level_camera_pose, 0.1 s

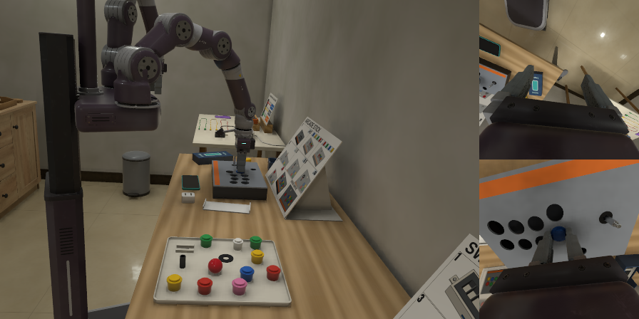R 37 449 1412, 0 100 0, -9 0 100, 28. L -354 211 1698, 0 100 0, -41 0 91, 94. Base. Camera 1380, 2 28 96, 100 -7 0
R509612603500600500491500600028 L412553674500600500459500591094 B500500500

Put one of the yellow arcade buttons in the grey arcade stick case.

R509611603500600500491500600028
